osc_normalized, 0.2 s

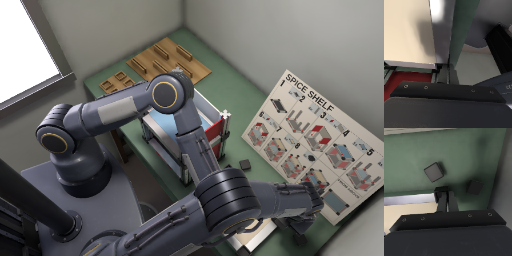R 563 -232 812, 0 0 -100, 28 -96 0, 5. L 339 -55 816, -14 48 -86, -96 -28 0, 3. Base. Camera 211 -342 1746, 22 49 -85, 92 -40 0

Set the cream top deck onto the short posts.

[0.000, 0.000, 0.000, 0.000, 0.000, 0.000, 0.99, 0.000, 0.000, 0.000, 0.000, 0.000, 0.000, 1.00, 0.000, 0.000, 0.000]
